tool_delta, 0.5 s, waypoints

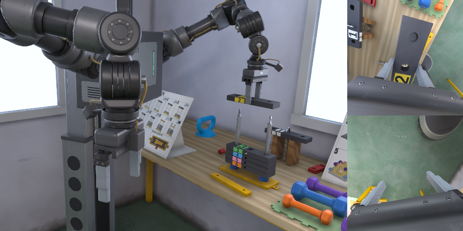R -96 294 591, 0 100 0, 36 0 93, 110. L 314 238 1209, 0 100 1, -70 1 -72, 56. Base. Camera 1308, 1 25 97, 100 -3 0

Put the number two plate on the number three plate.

R501500499500500500500 L522518528500501509490 B500500500
